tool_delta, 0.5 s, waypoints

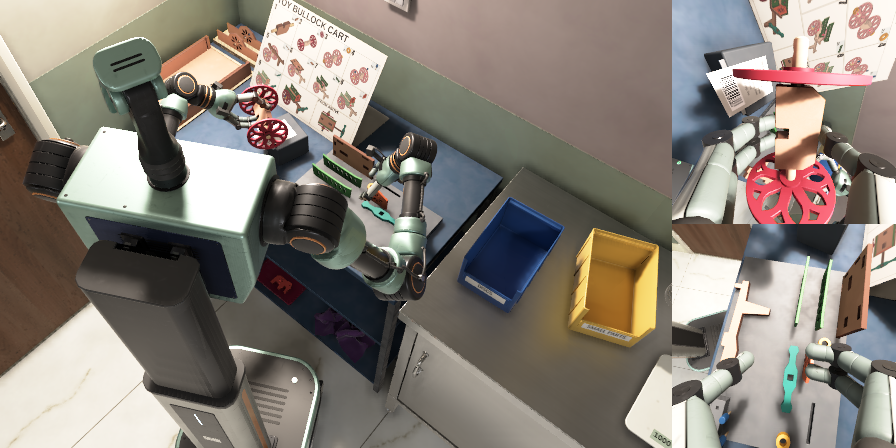R 94 1221 944, -43 87 23, 45 -1 89, 52, tips 0 -41 141, 12 29 131, -12 29 131. L -216 1169 1146, 76 62 19, 61 -78 15, 42, tips 0 44 146, 12 -15 146, -12 -15 146. Base. Camera 1367, 0 83 56, 100 0 0

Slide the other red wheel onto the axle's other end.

R381496497501465499483t500511493i500493498m500493498 L544484457501534473485t500477496i500517493m500517493 B500500500
